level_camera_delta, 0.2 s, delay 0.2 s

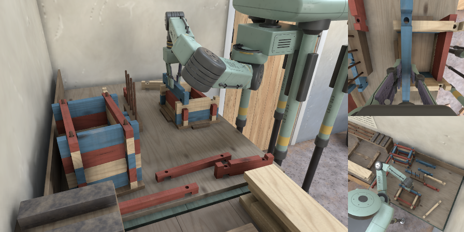R 7 366 992, 1 100 1, 93 -1 35, 19. Base. Camera 1340, 1 47 88, 100 -1 0

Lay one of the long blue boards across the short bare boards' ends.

R500522500500500500490 B500500500
